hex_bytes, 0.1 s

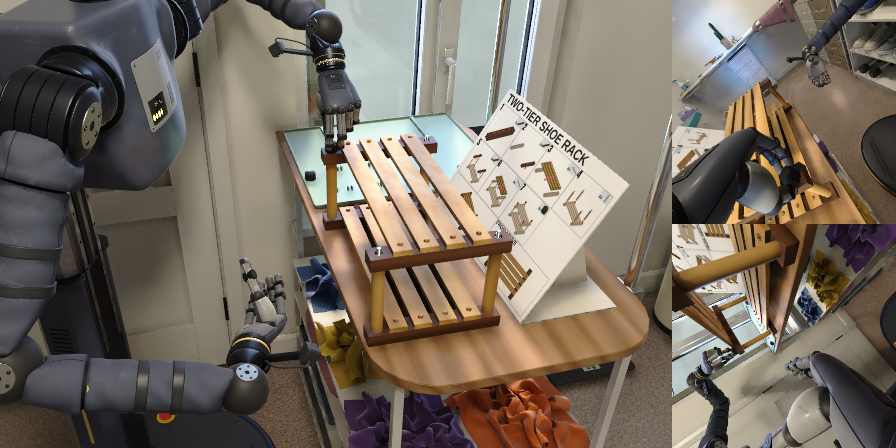R -128 677 891, -20 -56 80, 32 74 60, 96, tips 15 -12 123, 21 106 124, 4 106 125, -13 107 122, -28 104 102. L -14 602 1231, 0 100 -1, -27 0 96, 18, tips 16 -31 124, 25 -64 125, 5 -63 125, -10 -40 62, -21 -40 56. Base. Camera 806, 0 55 84, 100 1 0

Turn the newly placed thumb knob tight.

8008008008008008000008008008008008008008008008008008008008008008008008008008017FD8B2F8B8008008008008008008008008008018007E9800800800800800800
